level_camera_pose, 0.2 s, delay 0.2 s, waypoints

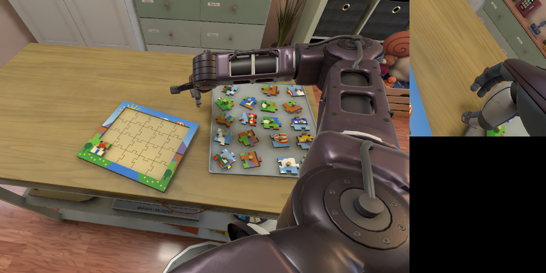R -26 454 463, 1 100 1, -21 -1 98, 31, tips 12 17 105, 20 61 105, 5 61 105, -8 33 56, -18 33 50. Base. Head -34 55. Camera 534, 0 82 57, 100 0 0
R493613366501600501479499598031t500500500i500500500m500500500r500500500l500500500 B500500500 E500500

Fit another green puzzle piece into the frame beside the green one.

R506614372500600500491500600031i500499500m500501499 E503499
